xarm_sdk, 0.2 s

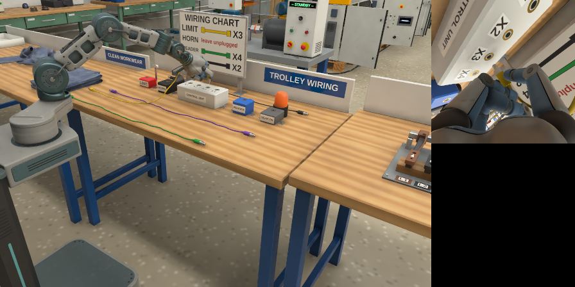R 846 -148 985, 78 -10 -61, 61 -8 79, 0, tips 0 21 129, 14 0 156, 0 -19 96, -14 0 156. Base. Camera -477 -1098 1468, 73 50 -46, 57 -82 0
arm.set_servo_cartesian([846.3, -148.0, 985.2, 127.9, -0.1, 82.4])
arm.set_gripper_position(0)
arm.move_thumb(0.0, 20.7, 128.9)
arm.move_index(14.4, 0.0, 155.8)
arm.move_middle(0.0, -18.8, 96.3)
arm.move_ring(-14.3, 0.0, 156.1)
base.move(0.0, 0.0, 0.0)

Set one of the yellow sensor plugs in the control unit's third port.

arm.set_servo_cartesian([846.3, -148.0, 985.3, 127.9, -0.1, 82.4])
arm.move_thumb(0.0, 28.1, 121.1)
arm.move_index(-5.4, 0.0, 143.8)
arm.move_middle(0.0, -23.5, 99.0)
arm.move_ring(5.2, 0.0, 143.9)
